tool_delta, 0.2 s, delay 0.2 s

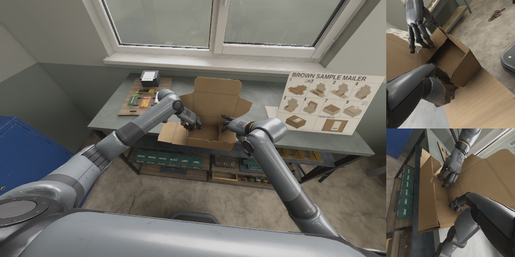R 193 512 358, 15 96 23, -67 -7 74, 96, tips 18 -24 117, 28 99 125, 6 100 125, -22 147 94. L -28 560 445, -9 98 16, -98 -12 14, 21, tips 18 -47 119, 25 -62 122, 6 -108 124, -17 -92 121. Base. Head 5 52. Camera 1444, 0 79 62, 100 0 0

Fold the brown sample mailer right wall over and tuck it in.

R480508514499516456499t500499500i500500500m500498500r500500500 L504502512495502502485t502488494i499511495m500506502r500500500 B500500500
